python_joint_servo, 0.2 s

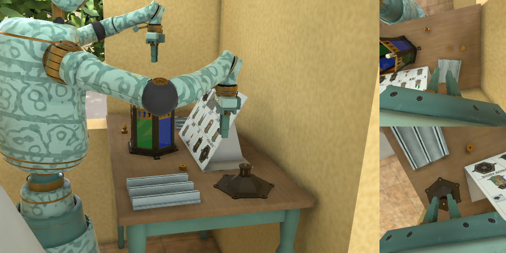R joints 80 56 -63 92 124 -126 -87, 521 -359 961, 0 0 -100, 28 96 0, 22. L joints 109 52 -79 90 151 -140 -121, 515 318 1102, -1 0 -100, 56 83 0, 17. Torso joints 293. Base. Camera -42 -1388 1336, 38 88 -29, 92 -39 2
right.servo_j([1.388, 0.978, -1.091, 1.604, 2.164, -2.202, -1.516])
right.gripper.move(0.022)
left.servo_j([1.904, 0.902, -1.381, 1.565, 2.628, -2.446, -2.103])
left.gripper.move(0.017)
torso.move(0.293)
base.move(0.000, 0.000, 0.000)

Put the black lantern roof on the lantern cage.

right.servo_j([1.377, 0.944, -1.101, 1.520, 2.106, -2.155, -1.432])
right.gripper.move(0.062)
left.servo_j([1.903, 0.901, -1.381, 1.565, 2.628, -2.446, -2.104])
